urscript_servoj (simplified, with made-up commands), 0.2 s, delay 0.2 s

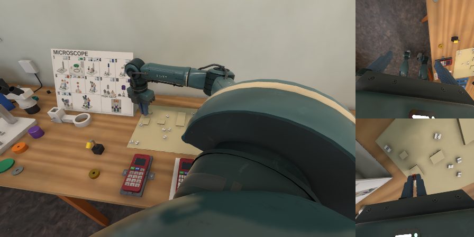R joints 58 61 -58 83 -105 91 104, 488 -421 842, 0 0 -100, -100 -5 0, 9. L joints 121 24 -98 83 -63 98 -122, 471 96 1120, 0 0 -100, 0 -100 0, 110. Torso joints 354. Base. Head -57 43. Camera 75 -69 1287, 40 -61 -68, -84 -55 0
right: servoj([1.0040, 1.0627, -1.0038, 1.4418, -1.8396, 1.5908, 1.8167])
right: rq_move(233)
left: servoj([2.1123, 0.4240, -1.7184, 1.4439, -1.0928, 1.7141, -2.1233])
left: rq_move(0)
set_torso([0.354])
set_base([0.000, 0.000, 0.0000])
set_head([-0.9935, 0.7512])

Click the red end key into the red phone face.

right: servoj([0.9406, 1.1585, -1.0379, 1.8750, -1.8092, 1.5842, 1.3812])
right: rq_move(239)
set_base([0.000, 0.000, -0.0002])
set_head([-0.9920, 0.7500])
